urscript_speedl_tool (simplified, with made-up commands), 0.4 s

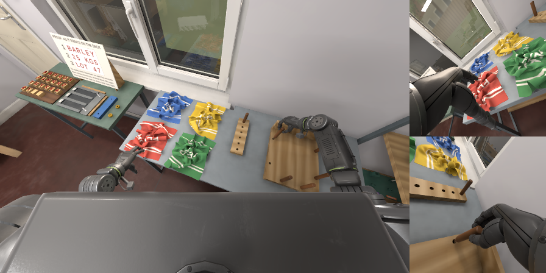R 416 632 378, 0 100 0, -43 0 90, 11, tips 13 27 104, 19 51 105, 6 50 106, -9 36 47, -18 35 43. L -298 594 192, 3 98 21, -14 21 -97, 81, tips 13 11 103, 20 -89 104, 5 -90 105, -8 -33 56, -18 -33 50. Base. Head 0 62. Camera 761, 0 88 47, 100 0 0

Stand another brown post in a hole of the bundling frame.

right: speedl(in_tool([-0.001, 0.000, 0.029, 0.00, 0.00, 0.00]), a=5)
right: rq_move(255)
right: set_thumb([0.000, 0.000, 0.000])
right: set_index([0.000, 0.000, 0.000])
right: set_middle([0.000, 0.000, 0.000])
right: set_ring([0.000, 0.000, 0.000])
right: set_little([0.000, 0.000, 0.000])
left: speedl(in_tool([0.000, 0.000, 0.000, 0.00, 0.00, 0.00]), a=5)
left: rq_move(0)
left: set_thumb([0.000, 0.000, 0.000])
left: set_index([0.000, 0.000, 0.000])
left: set_middle([0.000, 0.000, 0.000])
left: set_ring([0.000, 0.000, 0.000])
left: set_little([0.000, 0.000, 0.000])
set_base([0.000, 0.000, 0.000])
set_head([0.00, 0.00])
